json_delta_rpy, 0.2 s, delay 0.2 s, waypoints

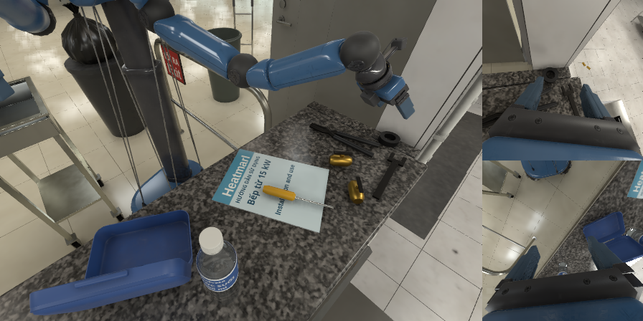R 631 99 1365, 0 0 -100, 0 100 0, 94. L 385 913 1183, -19 68 -71, 90 41 15, 72. Camera 940 556 1538, -69 -7 -72, -6 100 -3

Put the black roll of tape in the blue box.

{"right": {"position": {"x": 0.2, "y": -0.4, "z": -0.3}}, "left": {"position": {"x": -35.9, "y": 37.8, "z": 10.9}, "rotation": {"roll": 3.4, "pitch": 10.9, "yaw": -3.5}}}
